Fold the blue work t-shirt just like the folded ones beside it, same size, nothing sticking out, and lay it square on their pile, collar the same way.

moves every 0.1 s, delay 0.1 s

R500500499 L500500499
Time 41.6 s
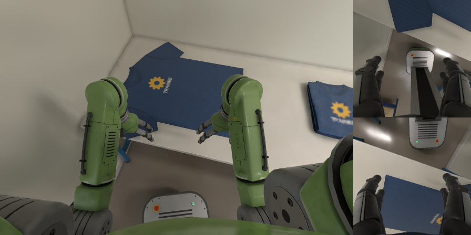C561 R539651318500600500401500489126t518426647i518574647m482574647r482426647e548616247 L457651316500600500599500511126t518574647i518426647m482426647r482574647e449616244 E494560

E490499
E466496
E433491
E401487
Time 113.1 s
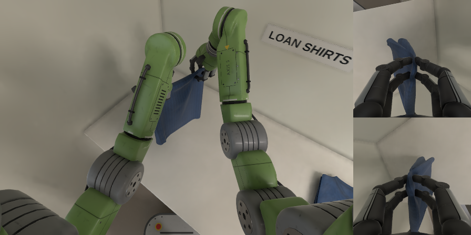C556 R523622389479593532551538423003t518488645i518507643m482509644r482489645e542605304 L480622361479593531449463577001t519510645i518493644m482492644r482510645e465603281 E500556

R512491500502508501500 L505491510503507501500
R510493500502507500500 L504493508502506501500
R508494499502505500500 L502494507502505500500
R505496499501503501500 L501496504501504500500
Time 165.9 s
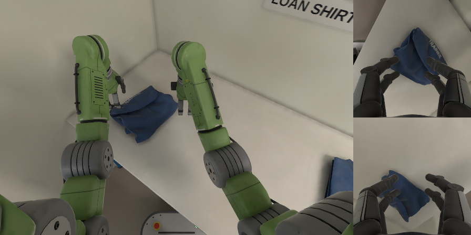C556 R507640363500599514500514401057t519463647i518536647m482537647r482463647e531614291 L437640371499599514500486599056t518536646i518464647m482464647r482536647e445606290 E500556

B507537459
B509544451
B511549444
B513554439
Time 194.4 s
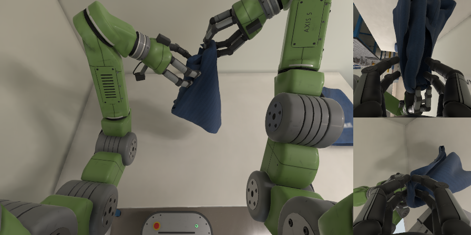C556 R523577366425567503567575498000t519490645i518506643m482509644r482489646e558572297 L509588354577560522472500596051t518534646i518466646m482466646r482533646e456619305 E500556

hold
L499500498
L498500498
hold
L499499499
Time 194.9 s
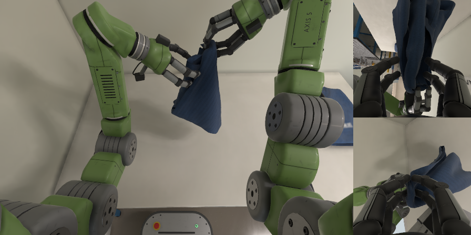C556 R523577366425567503567575498000t519490645i518506643m482509644r482489646e558572297 L508589354577560522472500596051t518534646i518466646m482466646r482533646e456619304 E500556

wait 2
L498499499t500499500i500501500m500501500r500499500
L497499499t500494499i500510499m500509499r500490499
L497499499t500498500i500502500m500502500r500498500
Lt500499500i500501500m500501500r500499500
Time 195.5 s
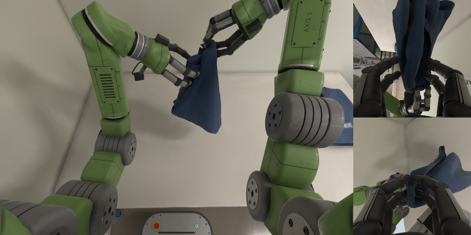C556 R523577366425567503567575498000t519490645i518506643m482509644r482489646e558572297 L508588354577560522472500596048t518532646i518468646m482468646r482531646e456619304 E500556

Lt500490498i500513497m500513497r500486497
Lt500499501i500501501m500501501r500499501
Lt500495500i500508499m500507499r500492499
Lt500501501i500497501m500497501r500504501
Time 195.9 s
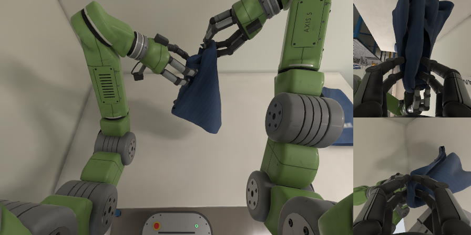C556 R523577366425567503567575498000t519490645i518506643m482509644r482489646e558572297 L507588354577560522472500596032t518525645i518477645m482477645r482522645e456619304 E500556

Lm500499501
Lt500499500i500500501m500500501r500501501
Lt500497500i500504500m500504500r500495500
Lt500490497i500516495m500515495r500484495
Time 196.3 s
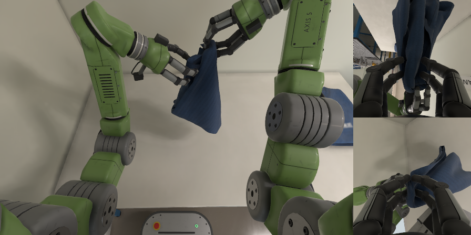C556 R523577366425567503567575498000t519490645i518506643m482509644r482489646e558572297 L507588354577560522472500596033t518525646i518476646m482475646r482525646e456619304 E500556

Lt500498499i500503499m500503499r500497499
Lt500493498i500510497m500511497r500490497
Lt500489497i500515495m500516495r500485495
Lt500483494i500523490m500523490r500477490
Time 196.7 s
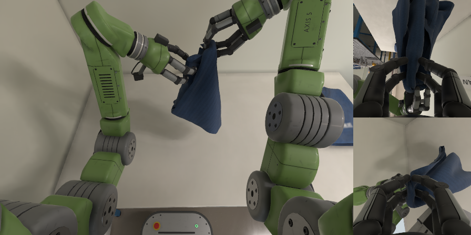C556 R523577366425567503567575498000t519490645i518506643m482509644r482489646e558572297 L507588354577560522472500596015t518518644i518486644m482485644r482514644e456619304 E500556

Lt500482492i500524488m500524488r500476488
Lt500486494i500518491m500521490r500479489
Lt500487495i500517492r500479490
Lt500485494i500520490m500523489r500476488
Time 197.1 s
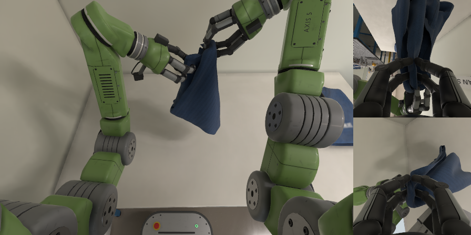C556 R523577366425567503567575498000t519490645i518506643m482509644r482489646e558572297 L507588354577560522472500596000t518510643i518495641m482492642r482509642e456619304 E500556

Lt500483491i500523487m500525486r500473485
Lt500481491i500524486m500527485r500472484
Lt500481490
Lm500528484
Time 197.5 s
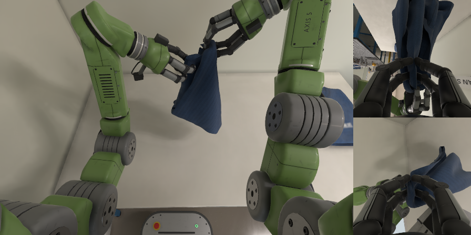C556 R523577366425567503567575498000t519490645i518506643m482509644r482489646e558572297 L507588354577560522472500596000t518510644i518495642m482492643r482508643e456619304 E500556

Lt500481490i500525485r500471483
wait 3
Lt500480489
Lm500529483
hold
hold
Rt499517492i500479489m500475487r500527485
Rt499513494i500484492m500480490r500522489
R501499498t499510496i500487495m500484493r500519492
R502499498500501500500t500509496i500489496m500486494r500516493
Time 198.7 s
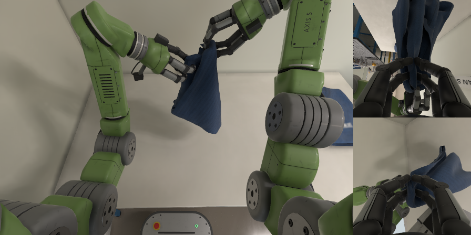C556 R523577366425567503567575498000t519490645i518506643m482509645r482489646e558572297 L507588354577560522472500596000t518510644i518495642m482492643r482508644e456619304 E500556

R504498499500504500500t500508497i500491497m500488495r500514494
R506498499500505500500t500508497i500492497m500488495r500513494
R508499499500507500500t500507497i500493497m500489496r500512495
R509500499500508500500m500490496
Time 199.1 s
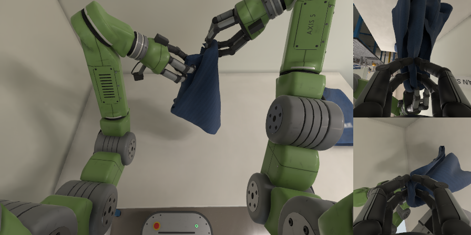C556 R525577366426567506566575495002t519489646i518507644m482510645r482488646e559573297 L507588354577560522472500596000t518510644i518495642m482492643r482508644e456619304 E500556

R510499499500508500500i500494498r500511496
R510499500500509500500t500506498
R509499500500509500500m500491497
R509500500499509500500
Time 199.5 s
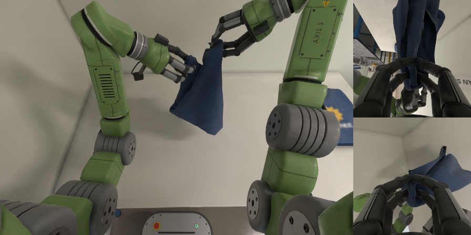C556 R530577367427567517565575485002t519489646i518507645m482510645r482488646e561581296 L507588354577560522472500596000t518510644i518495642m482492643r482508644e456619305 E500556

R509499500499508500500
R509499499500508500500
R509499499500509500500
R509499499500509500500
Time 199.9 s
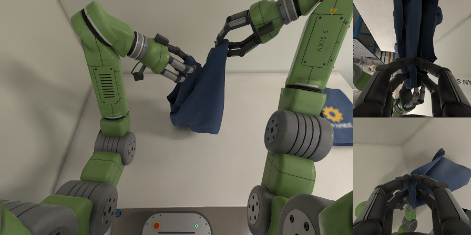C556 R534577368430567525563575478002t519490646i518507645m482510646r482489646e562585296 L507588354577560522472500596000t518510644i518495642m482492643r482508644e456619304 E500556

R508499499500507500500
R506499499500506500500
R504500500500504500500
R502500500500502500500
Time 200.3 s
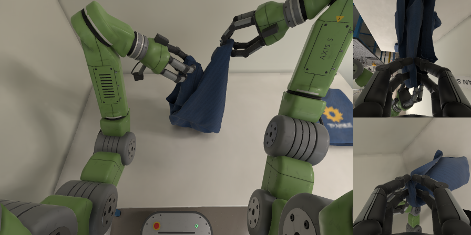C556 R538577368433567533560575470002t519490646i518507645m482511646r482489646e564589296 L507588354577560522472500596000t518510644i518495642m482492643r482508644e456619305 E500556

hold
R500499498
hold
hold
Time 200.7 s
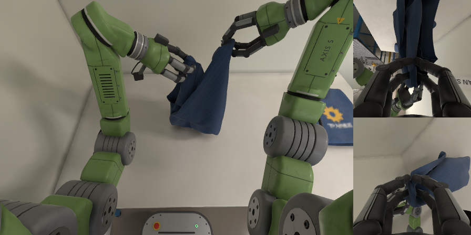C556 R538577369434567534559575469002t519490646i518507645m482511646r482489646e564590296 L507588354577560522472500596000t518510644i518495642m482492643r482508644e456619304 E500556

hold
hold
hold
hold
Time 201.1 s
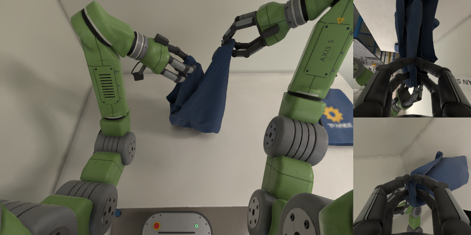C556 R538577369434567534559575469002t519490646i518507645m482511646r482489646e564590296 L507588354577560522472500596000t518510644i518495642m482492643r482508644e456619305 E500556

hold
hold
hold
hold
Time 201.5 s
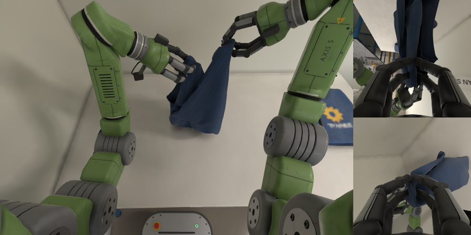C556 R538577369434567534559575469002t519490646i518507645m482511646r482489646e564590296 L507588354577560522472500596000t518510644i518495642m482492643r482508644e456619305 E500556

hold
hold
hold
hold
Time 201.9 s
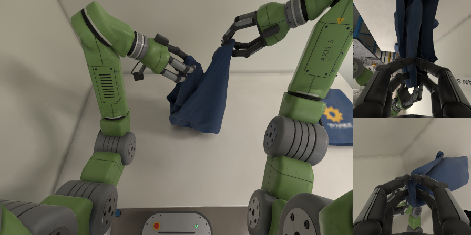C556 R538577369434567534559575469002t519490646i518507645m482511646r482489646e564590296 L507588354577560522472500596000t518510644i518495642m482492643r482508644e456619305 E500556

hold
hold
hold
hold
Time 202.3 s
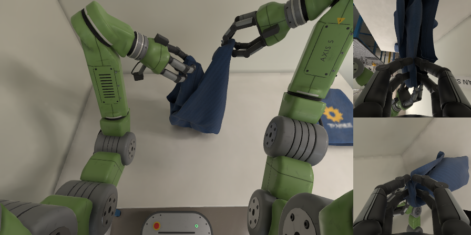C556 R538577369434567534559575469002t519490646i518507645m482511646r482489646e564590296 L507588354577560522472500596000t518510644i518495642m482492643r482508644e456619305 E500556

hold
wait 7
R499499498500501500500t500508496i500490496m500487494r500514494
R500499498t500516492i500480490m500476488r500524488 L498499499500499500500
R501498498500502500500t500523487i500470481m500466479r500534479 L496498499500498500500
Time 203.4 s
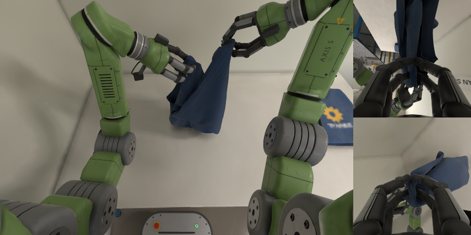C556 R538577369434567535559575469001t519490646i518507645m482510646r482489646e564590296 L507588354577560522472500596000t518510644i518495642m482492643r482508644e456619305 E500556

Rt500524486i500470480r500535478 L495497498500497500500
R501498497501503500500m500466479 L493496498499496500500
R502497496501504501500i500470481 L492495499499495500500
R503497496500504501500 L491494499499495499500
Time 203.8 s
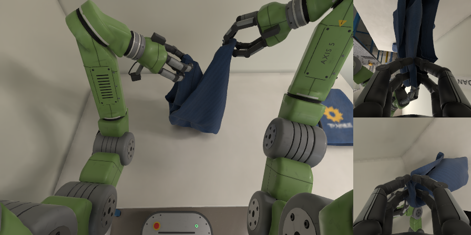C556 R539576368435566538557575467000t519491646i518506644m482509645r482489646e564592295 L505587354575561526467501594000t518510644i518495642m482492643r482508644e455619304 E500556

R503497496500504501500 L489494499499494499500
R503497496500505501500e503507502 L487494500498493499500
R504496496500506501500e503508502 L487493499498492499500
R504496496501506501500e502506501 L487493499498491499500
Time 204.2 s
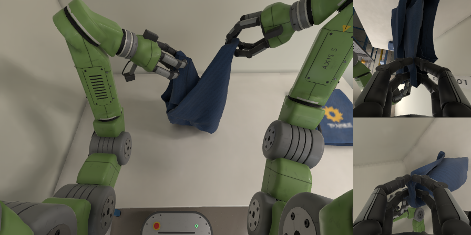C556 R541575367437565542554576463000t519491646i518506644m482509645r482489646e565595296 L500585355574560531458504591000t518509644i518495642m482492643r482509644e453618304 E500556

R504496496501506501500e502507500 L486493499498491499500r500470482
R505496496501506501500e502507502 L486493499498492499500
R504496496500506501500 L487493499497492499500
R504496496500506501500 L486494499497491498500
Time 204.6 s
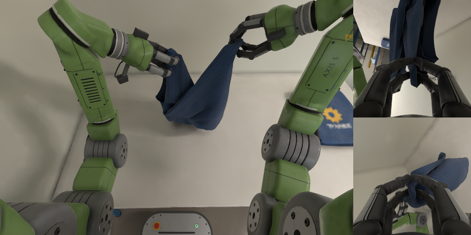C556 R544575366441563550548577459000t519491646i518506644m482509645r482490646e566600296 L494583355569560539445508583000t518509644i518495642m482492643r482509644e450616301 E500556

R504496496501506501500 L486494499497491498500
R504496495501506501500 L486493499497492498500i500526485
R504497495500506501500 L486493499497492498500
R504496496501506500500 L487493499497491498500
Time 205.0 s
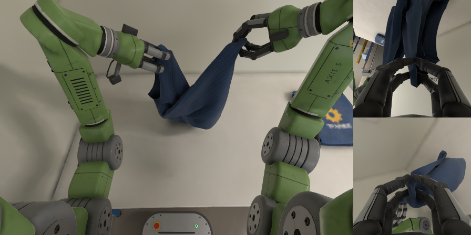C556 R545574365444562555544578456000t519491646i518506644m482509645r482490646e567601295 L488581355566560545437513576000t518510644i518495642m482492643r482509644e448615299 E500556

R504496496501506500500 L487494499497491498500
R505497496501506501500 L486494498497491498500
R505496496501506501500 L486494498497491498500
R504496495501506501500 L486494499496492498500
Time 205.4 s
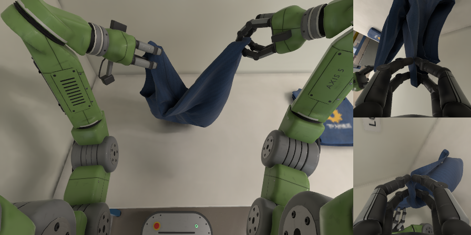C556 R548572364449561561539579453000t519491646i518506644m482509645r482490646e567602293 L482578356562561550427519566000t518510644i518495643m482492643r482509644e446612296 E500556

R504497495501506501500 L485493499496492497500
R504497496501506501500 L486494498496491497500i500525484
R504496496501506501500 L486494498496491497500
R504496496501506501500 L486494498496491497500
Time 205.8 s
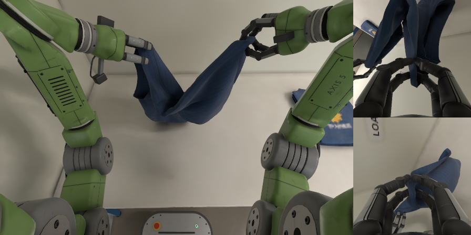C556 R550571363455559567533581451000t519491646i518506644m482509646r482490646e567604292 L475576356557561554420527553000t518510644i518496643m482492643r482509644e443608293 E500556

R504496496501506501500 L486494499496491497500
R504497496501506500500 L486494499497491497500
R504496495501506500500 L486494498497491496500
R504496495501506501500 L485495498496491495500
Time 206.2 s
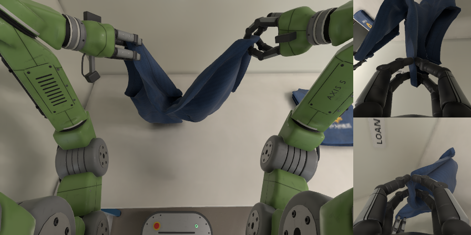C556 R552570362460558571529582450000t519491646i518506644m482509646r482490646e567605291 L470574356553562558415533542000t518510644i518496643m482492643r482509644e442606291 E500556

R505497496501506501500 L485495498496491494500
R504497496501506501500 L485494498497490494500
R504496496501506501500 L486495498498490494500
R504497496501506500500 L486495498498490494500
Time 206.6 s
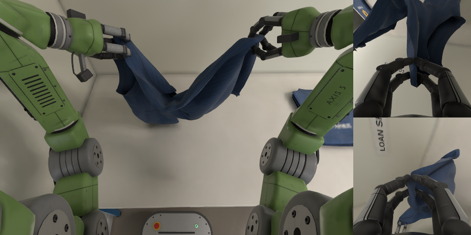C556 R554569361466556576523583449000t519491646i518506644m482509646r482490646e566606290 L463572356550560562414543528000t518510644i518496643m482492643r482509644e439605290 E500556

R504497496501506500500 L486495498497490493500
R504496495501506501500 L485495498497490492500
R505496495502506501500 L485494498498490492500
R505497496502506500500 L485495498498489492500
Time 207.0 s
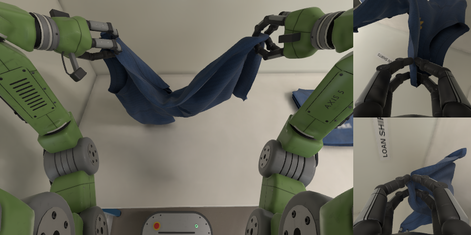C556 R556567360472554579518584449000t519491646i518506644m482510646r482490646e565606289 L457570356547558567416553513000t518510644i518496643m482492643r482509644e436606291 E500556

R505497496501506500500 L485495498498489491500
R504496496501506501500 L485495497498489491500
R504497496501506501500 L485495497498489491500
R504497495502506500500 L485495498499488491500
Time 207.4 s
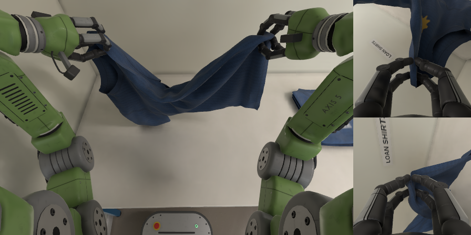C556 R559566358480552583512585449000t519491646i518506644m482510646r482490646e564607287 L449567355542553573425565495000t518510644i518496643m482492643r482509644e430609292 E500556

R505496495502506500500 L485495498499488491500e492504501
R505496496501506501500 L485496497498488490500e493503499
R505497496501506501500 L486495497498488489500e494503498
R505497496502506500500 L486495498498488489500
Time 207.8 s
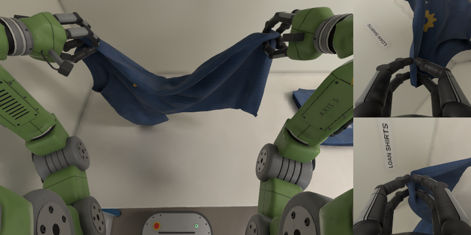C556 R561564357488550585507586450000t519491646i518506644m482510646r482490646e563607286 L443565355536549579438576481000t518510644i518496642m482492643r482509644e427609292 E500556

R504496495502506500500 L485495498498488490500
R504497496501505500500 L486496497499488491500
R504498496501505500500 L487497497499489491500
R504498496502505500500 L489496498499491492500
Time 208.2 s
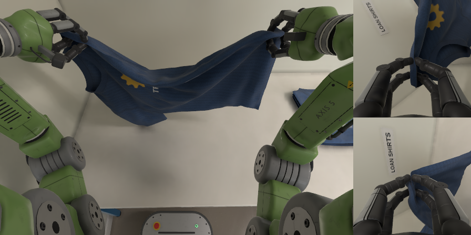C556 R563563356494549587504587451000t519491646i518506644m482510646r482490646e562607286 L437563355529547583452583471000t518510644i518496642m482492643r482509644e425610292 E500556

R503498497501504500500 L491497498499492493500
R502498498501503501500 L493498498499494494500
R502498498501502501500 L495498498499495496500
L497498498499496498500
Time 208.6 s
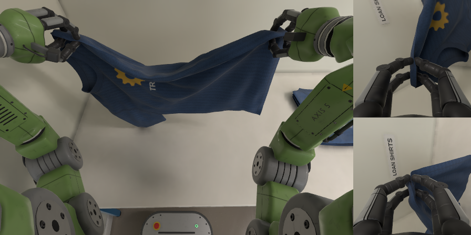C556 R564562356498547588500588453000t519491646i518506644m482510646r482490646e561608285 L433562354524546586465586464000t518510644i518496642m482492643r482509644e423610292 E500556

R502499498500501500500 L498498498500498499500
L499499499500499499500
hold
hold
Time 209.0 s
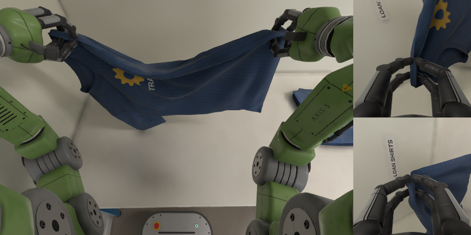C556 R565562355499547588500588453000t519491646i518506644m482510646r482490646e561608285 L432562355523546586467587463000t518510644i518496642m482492643r482509644e423610292 E500556

hold
hold
L501499498
hold
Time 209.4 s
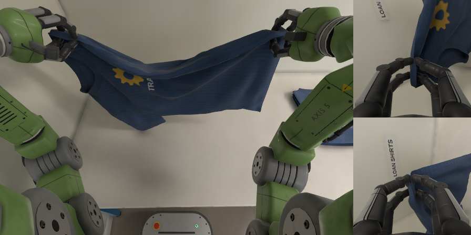C556 R565562355499547588500588453000t519491646i518506644m482510646r482490646e561608285 L432562354523546586467587463000t518510644i518496642m482492643r482509644e423610292 E500556

L501499498
hold
hold
hold
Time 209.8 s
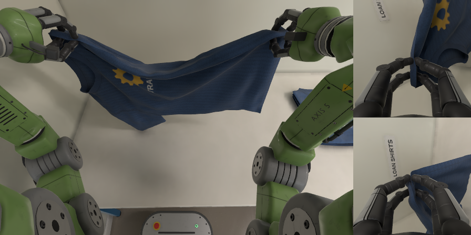C556 R565562355499547588500588453000t519491646i518506644m482510646r482490646e561608285 L432562354523546586467587463000t518510644i518496642m482492643r482509644e423610292 E500556

hold
hold
hold
hold
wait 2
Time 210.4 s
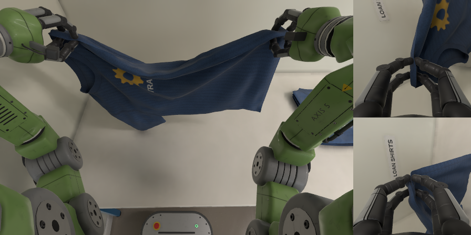C556 R565562355499547588500588453000t519491646i518506644m482510646r482490646e561608285 L432562354523546586467587463000t518510644i518496642m482492643r482509644e423610292 E500556

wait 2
R501501498
R503502497 L500499497
R506504496 L500498496501498499500
R508506495499500500500 L499498495501497499500
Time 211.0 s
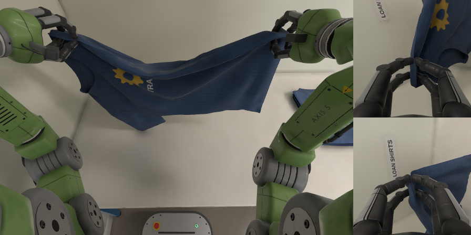C556 R566563355499547588500588453000t519491646i518506644m482510646r482490646e561608285 L432562354523545586467587463000t518510644i518496642m482492643r482509644e423609292 E500556

R510508495 L499498495500497499500
R510508495499500500500 L499498495500497498500
R510508495 L499498495501497498500
R509508495499500500500 L498498495501497499500
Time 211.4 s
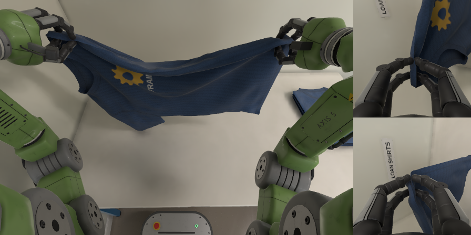C556 R570567353499548588501588452000t519491646i518506644m482510646r482490646e564612283 L431561352520544588472588462000t518510644i518496642m482492643r482509644e423610291 E500556

R509508495 L499498495500497499500
R509507496499500501500 L499498495500498499500
R507505496 L499498496501498499500
R504503497499501500500 L499498497
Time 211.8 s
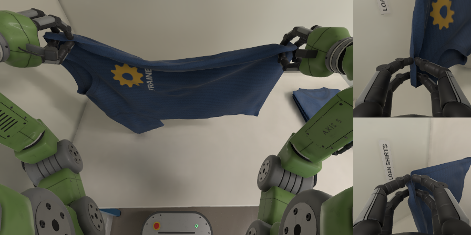C556 R573570352499549587500587451000t519491646i518506644m482510646r482490646e566614281 L431561351517543588474589462000t518510644i518496642m482492643r482509644e423610290 E500556

hold
R500500499
hold
hold
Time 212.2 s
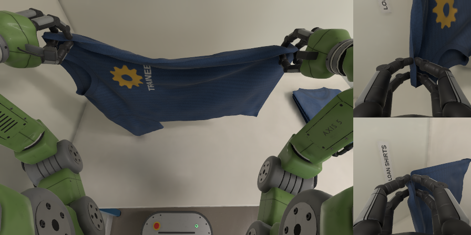C556 R574571352500550587500587450000t519491646i518506644m482510646r482490646e566614280 L431561351517543589475589462000t518510644i518496642m482492643r482509644e423610290 E500556

hold
R501499498
R501495498e500495499 L500495498e501495500
R500487499e500487499 L500487498e501487501
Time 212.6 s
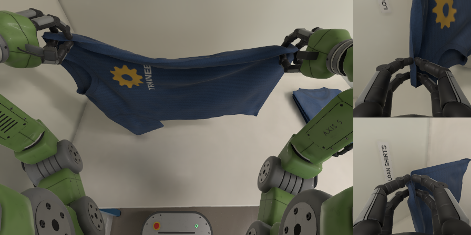C556 R574571352500550587500587450000t519491646i518506644m482510646r482490646e566614280 L431561351517543589475589462000t518510644i518496642m482492643r482509644e423610290 E500556

R500480499e500481500 L500480498e500481501
R500477498e501479501 L500478498e501478501
R500479498e500480500 L500479499e501480500
R500485499e500486499 L500485499e501485500
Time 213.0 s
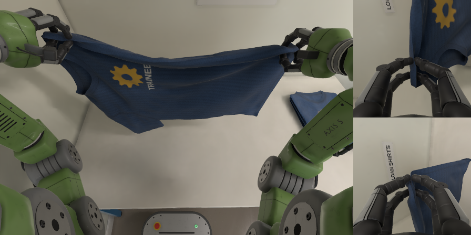C556 R574571352500550587500587450000t519491646i518506644m482510646r482490646e566615280 L431560351517543589475589462000t518510644i518496642m482492643r482509644e423611290 E500556

hold
hold
hold
hold
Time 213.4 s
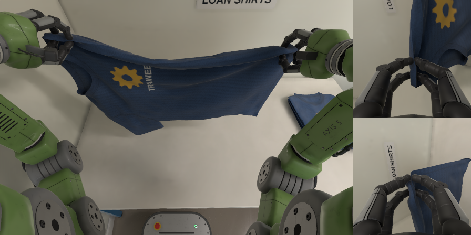C556 R574571352500550587500587450000t519491646i518506644m482510646r482490646e566614280 L431561351517543589475589462000t518510644i518496642m482492643r482509644e423610290 E500556

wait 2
R501499498
B492501500
B477502501
B463504501
